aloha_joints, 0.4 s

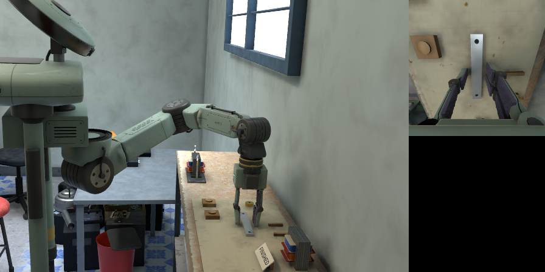R joints -37 109 80 110 -111 -92 27, 643 -164 31, 0 0 -100, 98 -21 0, 38. Torso joints 559. Base. Camera 201 -1258 531, 27 94 -23, 96 -26 5
[-0.640, 1.897, 1.402, 1.914, -1.935, -1.613, 0.472, 0.32, 0.559, 0.000, 0.000, 0.000]

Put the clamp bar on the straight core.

[-0.642, 1.904, 1.409, 1.916, -1.939, -1.603, 0.475, 0.12, 0.560, 0.000, 0.000, 0.000]
